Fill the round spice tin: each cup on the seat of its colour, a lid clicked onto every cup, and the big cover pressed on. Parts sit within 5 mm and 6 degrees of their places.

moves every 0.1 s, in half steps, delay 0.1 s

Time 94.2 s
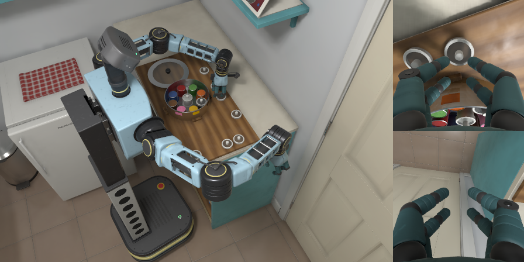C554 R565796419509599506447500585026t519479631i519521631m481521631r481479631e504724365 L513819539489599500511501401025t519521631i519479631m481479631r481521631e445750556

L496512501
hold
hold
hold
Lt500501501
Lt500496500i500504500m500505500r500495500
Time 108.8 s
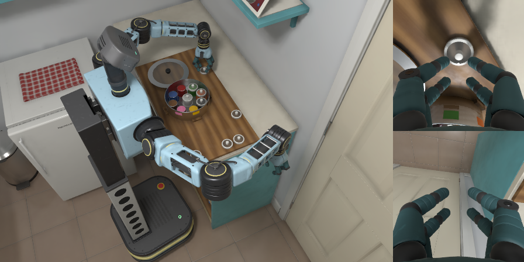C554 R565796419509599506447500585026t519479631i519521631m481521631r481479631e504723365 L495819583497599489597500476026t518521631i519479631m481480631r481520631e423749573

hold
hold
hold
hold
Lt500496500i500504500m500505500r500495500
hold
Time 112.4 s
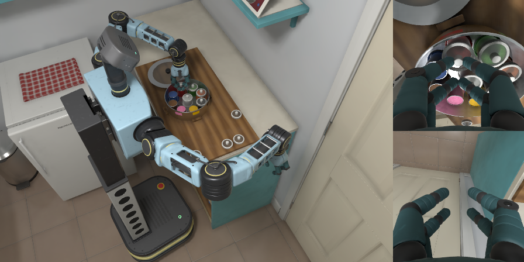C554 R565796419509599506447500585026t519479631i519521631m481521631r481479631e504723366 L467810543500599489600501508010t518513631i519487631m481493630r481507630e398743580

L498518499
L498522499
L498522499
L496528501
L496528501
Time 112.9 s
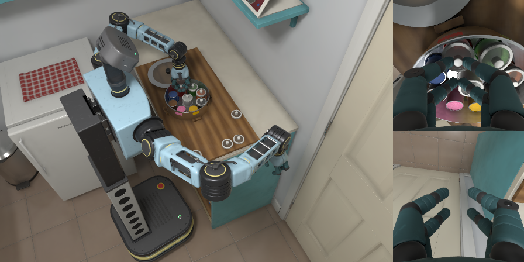C554 R565795418510599506447500585026t519479631i519521631m481521631r481479631e504723366 L467813543501600490600500508010t518512630i519486630m481493630r481507630e398744579

hold
Lt500497500i500506499m500502499r500498499
Li500507499m500503499r500497499
Lt500496500
hold
L496518501t500498500i500504500m500501500r500499500
L496504501t500501500i500501500m500499500r500501500e500496500
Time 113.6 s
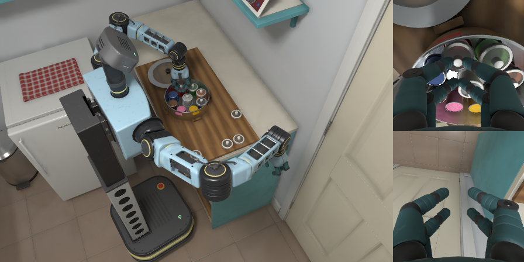C554 R565796418510599506447500585026t519479631i519521631m481521631r481479631e504723366 L467813542501600492600500508010t518512630i519486630m481493630r481507629e399745579

L496498501t500502500i500498500m500498500r500502500e497490501
L496496501t500505500i500495500m500496500r500504500e496494501
L498484489t500508501i500492501m500490501r500510501
L503462469498498499500t500509501i500491501m500489501r500511501
L510452431500494500500t500504501i500497501m500491501r500509501
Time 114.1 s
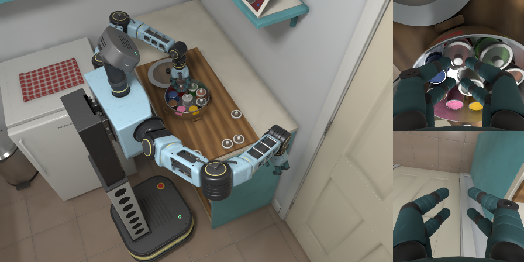C554 R565796419509599506447500585026t519479631i519521631m481521631r481479631e504723366 L467812542500599490600501508022t518518630i519481630m481487630r481513630e399744579

L520458390500490500500
L528474357500486500500m500497500r500503500
L531486343498484499500e627490461
L530494339498482499500m500499500r500501500
L530498339498480499500
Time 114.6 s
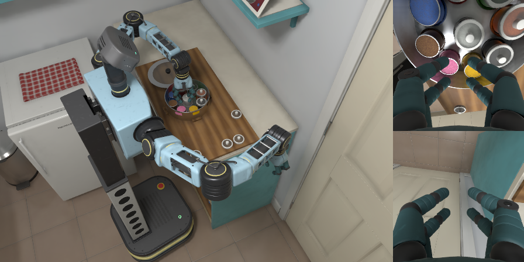C554 R565796419509599506447500585026t519479631i519521631m481521631r481479631e504723366 L473805515501600490598501517026t518521631i519479631m481479631r481521631e416741576

L530498339498478499500
L530498339496478499500
L530500341496478499500
L530502341497478497500
L530506341497480497500
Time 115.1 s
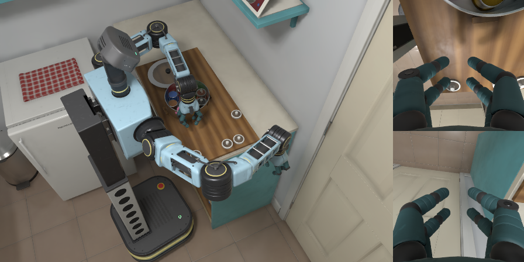C554 R565796419509599506447500585026t519479631i519521631m481521631r481479631e504723366 L480804479502600491594501533026t518521631i519479631m481479631r481521631e445741556

L529512343497484497500
L524524362498488499500
L516536397499490497500
L509534439
L503522474
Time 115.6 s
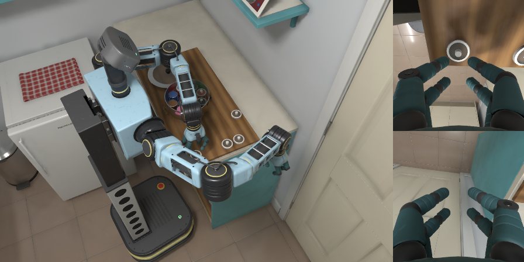C554 R565796418509599506447500585026t519479631i519521631m481521631r481479631e504723366 L486809449503600491590501543026t518521631i519479631m481479631r481521631e460744528

hold
hold
L498500499498500499500
hold
L500510500
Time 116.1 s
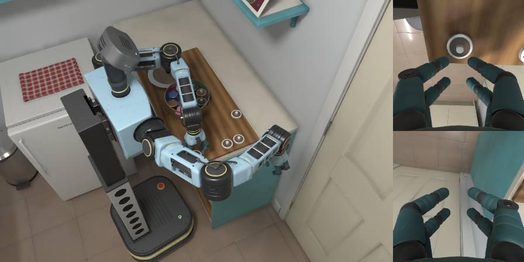C554 R565796419509599506447500585026t519479631i519521631m481521631r481479631e504723366 L487811447505599490590500544026t518521631i519479631m481479631r481521631e460746525

L501530503
L501546504
L499550504
L497542501
L497530501
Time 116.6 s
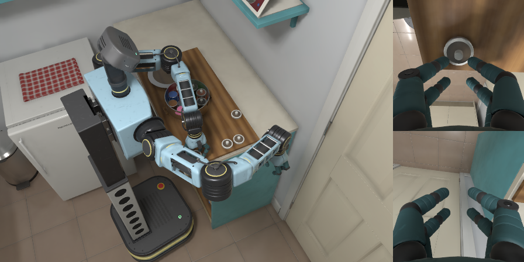C554 R565796419509599506447500585026t519479631i519521631m481521631r481479631e504723366 L487819448504599490590501544026t518521631i519479631m481479631r481521631e460749524

L497518501
L497508501
hold
hold
Lt500496500i500504500m500504500r500496500
hold
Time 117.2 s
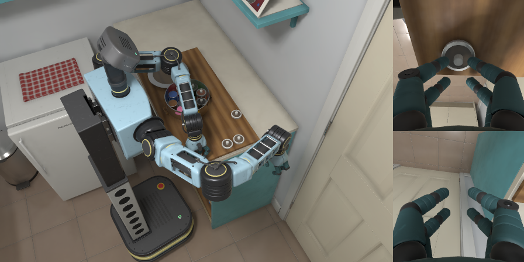C554 R565796419509599506447500585026t519479631i519521631m481521631r481479631e504723366 L487822448505599490590500544026t518521631i519479631m481479631r481521631e460751524

Lt500496500i500504500m500504500r500496500
Lt500496500i500504500m500504500r500496500
Lt500496500i500504500m500504500r500496500
Lt500496500i500504500m500504500r500496500
Lt500499500i500502500m500501500r500499500
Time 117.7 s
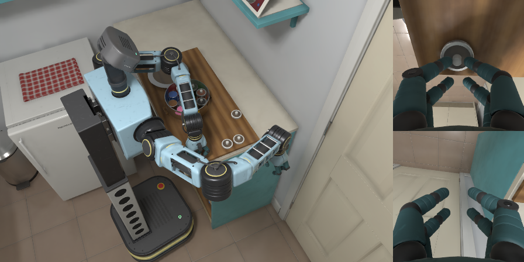C554 R565796419509599506447500585026t519479631i519521631m481521631r481479631e504723366 L487822448505599490590500544015t518515631i519484631m481485631r481514631e460751524

Lt500497499i500506498m500505498r500495498
Lt500496499i500507498m500506498r500494498
hold
L497482503
L495450507i500506498
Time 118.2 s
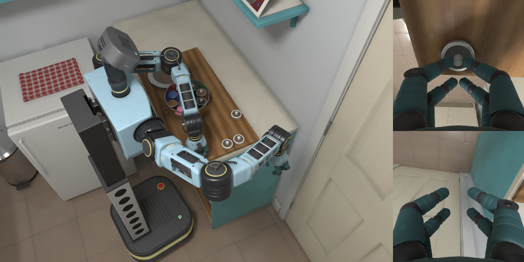C554 R565796419509599506447500585026t519479631i519521631m481521631r481479631e504723366 L487822448504599490590500544010t518512631i519486631m481492629r481508629e460751524

L488420528499498497500t500496499i500506498m500502500r500498500
L477404564500494500500
L465414602500488500500
L457436631500484500500
L454464645500480500500
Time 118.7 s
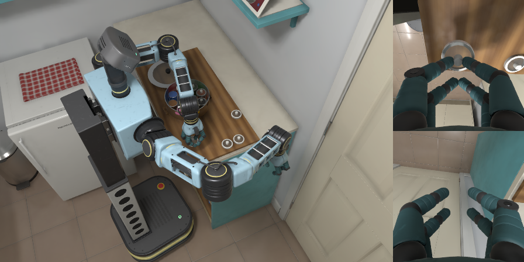C554 R565796418509599506447500585026t519479631i519521631m481521631r481479631e504723366 L484805460506599490588500548010t518512631i519486631m481493629r481507629e457743535

L451484653501478503500e415482625
Re501498503 L451496653501476503500e400486619
L450500652501474503500
L450502652502474501500
L451500654501474503500
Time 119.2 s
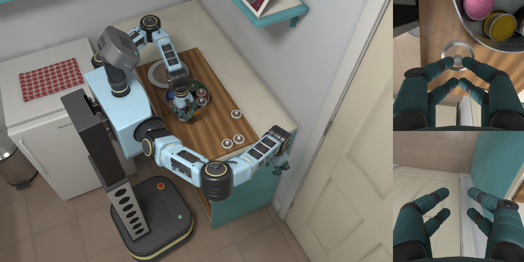C554 R565796419509599506447500585026t519479631i519521631m481521631r481479631e504723366 L474802493508599490578500563010t518512631i519486631m481493629r481507629e437739564

L451502654503476503500
L450506652501478503500
L454510634502484501500
L464518606502488501500
L475518570
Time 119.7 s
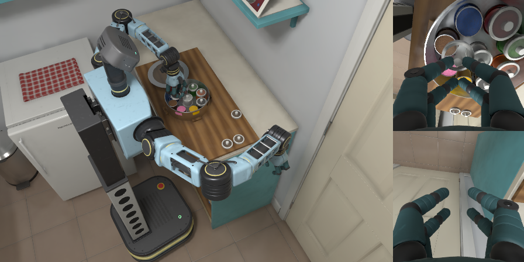C554 R565796419509599506447500585026t519479631i519521631m481521631r481479631e504723366 L464803525509599491567500574010t518512631i519486631m481493629r481507629e403740579

L487512536
hold
L497500503502498501500
hold
hold
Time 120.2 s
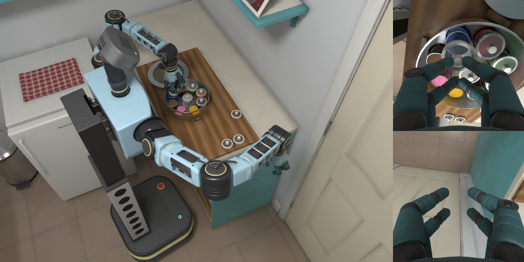C554 R565796419509599506447500585026t519479631i519521631m481521631r481479631e504723366 L462805532509599492565500576010t518512631i519486631m481493629r481507629e394742580

hold
L492512505e496498499
L486524510
L486530510
L490528505
L495524502
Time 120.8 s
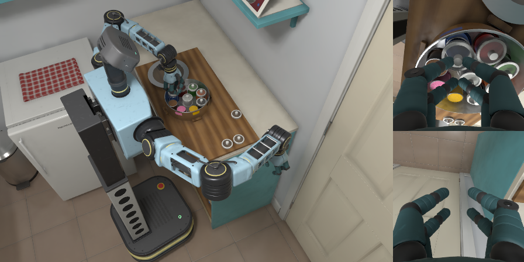C554 R565796419509599506447500585026t519479631i519521631m481521631r481479631e504723366 L460809533509599492565500576010t518512631i519486631m481493629r481507629e393742580

L498520499
L498520499
L498522499
L496524501
L497528501
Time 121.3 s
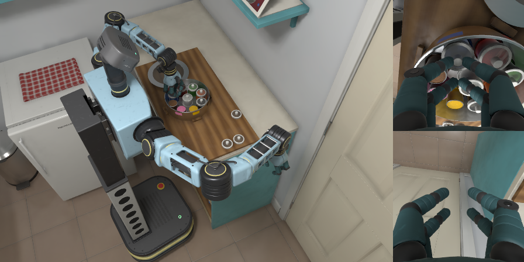C554 R565796418510599506447500585026t519479631i519521631m481521631r481479631e504723366 L460813533509599493565500576010t518512630i519486630m481493629r481507629e393744580

L497528501
hold
hold
L497512501t500497500i500505500
L497500501t500499500i500502500m500501500r500499500
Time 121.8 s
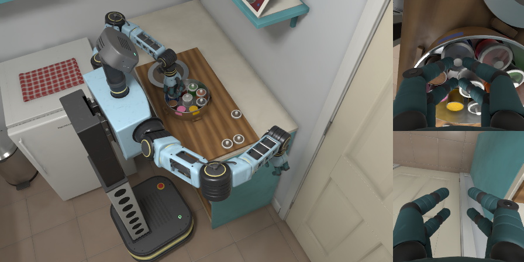C554 R565796418510599506447500585026t519479631i519521631m481521631r481479631e504723366 L460813533508600495565499576010t518512630i519486629m481493629r481507629e394744580

L497498501t500501500i500499500m500499500r500501500
L497492501t500504500i500497500m500496500r500504500
L494466506i500496500m500496500r500504500
L490436516t500503500
L480414550i500499501m500494501r500506501
